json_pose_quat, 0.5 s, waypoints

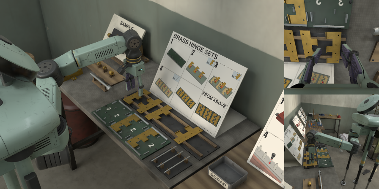R 731 213 63, -1 0 -100, -2 100 0, 60. Camera -57 -908 1025, 48 65 -59, 78 -62 -5
{"arm": {"position": [0.731, 0.213, 0.063], "rotation": [0.005, 0.008, -1.000, 0.002], "gripper": 0.060}}

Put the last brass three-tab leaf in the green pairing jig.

{"arm": {"position": [0.739, 0.219, 0.048], "rotation": [0.000, 0.009, -1.000, -0.002], "gripper": 0.061}}
